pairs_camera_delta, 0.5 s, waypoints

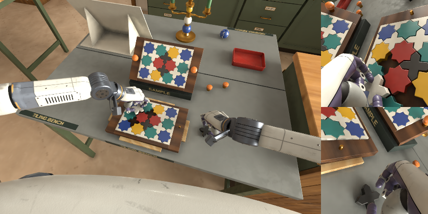R 195 96 662, -1 54 84, -35 -79 50, 18, tips 17 24 106, 17 70 108, 6 44 74, -10 40 66, -21 39 60. L -101 9 704, 0 54 84, -89 38 -25, 15, tips 17 -26 107, 17 -66 108, 6 -45 63, -10 -42 56, -22 -41 51. Head 8 57. Camera 630, 0 -54 -84

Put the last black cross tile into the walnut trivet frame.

R: position x=+0 y=+2 z=+5 rotation rx=+0.0 ry=+0.3 rz=+0.4 grip=+3 thumb thumb_x=+0 thumb_y=-2 thumb_z=+0 index index_x=+0 index_y=+2 index_z=+0 middle middle_x=+0 middle_y=+0 middle_z=+0 ring ring_x=+0 ring_y=+0 ring_z=+0 little little_x=-1 little_y=+0 little_z=-1 | L: position x=+1 y=-1 z=+0 rotation rx=+0.0 ry=+0.3 rz=+0.4 grip=-15 thumb thumb_x=+0 thumb_y=-8 thumb_z=-3 index index_x=+1 index_y=+8 index_z=-4 middle middle_x=+0 middle_y=+0 middle_z=+0 ring ring_x=+0 ring_y=+0 ring_z=+0 little little_x=+1 little_y=+1 little_z=+1
